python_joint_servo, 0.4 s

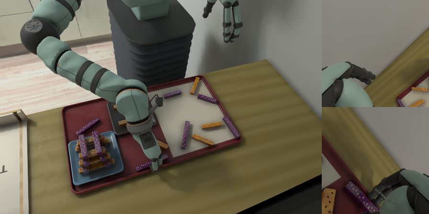R joints 63 57 -64 86 66 -62 67, 612 -260 878, 0 0 -100, 100 3 0, 22, tips 13 22 104, 18 57 106, 3 57 105. L joints 120 34 -75 91 114 -107 118, 490 -51 1186, 0 0 -100, -100 0 0, 81, tips 13 10 103, 18 -89 104, 3 -89 105. Torso joints 260. Camera 858 -378 1497, -53 28 -80, 42 91 5
right.servo_j([1.091, 0.999, -1.114, 1.493, 1.155, -1.078, 1.174])
right.gripper.move(0.022)
right.move_thumb(0.013, 0.022, 0.104)
right.move_index(0.018, 0.057, 0.106)
right.move_middle(0.003, 0.057, 0.105)
left.servo_j([2.088, 0.592, -1.313, 1.590, 1.989, -1.876, 2.055])
left.gripper.move(0.081)
left.move_thumb(0.013, 0.010, 0.103)
left.move_index(0.018, -0.089, 0.104)
left.move_middle(0.003, -0.089, 0.105)
torso.move(0.260)

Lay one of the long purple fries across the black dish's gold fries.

right.servo_j([1.067, 1.036, -1.109, 1.571, 1.136, -1.098, 1.224])
right.move_thumb(0.013, 0.023, 0.104)
right.move_middle(0.003, 0.056, 0.105)
